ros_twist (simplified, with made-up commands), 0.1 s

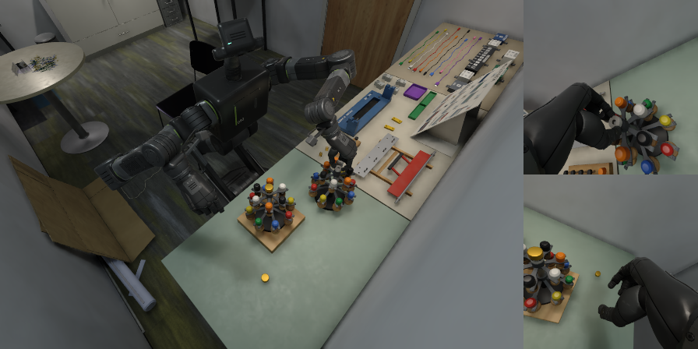R 401 -403 278, 2 20 -98, 99 -15 -1, 19, tips 16 23 124, 15 71 125, 7 43 74, -10 40 66, -21 39 59. L 563 4 206, 0 0 -100, -97 -26 0, 8, tips 15 -30 124, 15 -62 125, 7 -45 63, -10 -42 56, -22 -41 51. Base. Camera 788 -553 913, -46 40 -80, 71 70 -6

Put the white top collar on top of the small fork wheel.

right_twist: {linear: {x: 0.000, y: 0.000, z: 0.000}, angular: {x: 0.00, y: 0.00, z: 0.00}}
right_gripper: {position: 0.019}
right_thumb: {thumb_x: 0.000, thumb_y: 0.000, thumb_z: 0.000}
right_index: {index_x: 0.000, index_y: 0.000, index_z: 0.000}
right_middle: {middle_x: 0.000, middle_y: 0.000, middle_z: 0.000}
right_ring: {ring_x: 0.000, ring_y: 0.000, ring_z: 0.000}
right_little: {little_x: 0.000, little_y: 0.000, little_z: 0.000}
left_twist: {linear: {x: -0.003, y: 0.002, z: -0.031}, angular: {x: 0.00, y: 0.00, z: 0.00}}
left_gripper: {position: 0.000}
left_thumb: {thumb_x: 0.000, thumb_y: 0.000, thumb_z: 0.000}
left_index: {index_x: -0.002, index_y: -0.013, index_z: 0.004}
left_middle: {middle_x: 0.000, middle_y: 0.000, middle_z: 0.000}
left_ring: {ring_x: 0.000, ring_y: 0.000, ring_z: 0.000}
left_little: {little_x: 0.000, little_y: 0.000, little_z: 0.000}
cmd_vel: {linear: {x: 0.000, y: 0.000}, angular: {z: 0.00}}
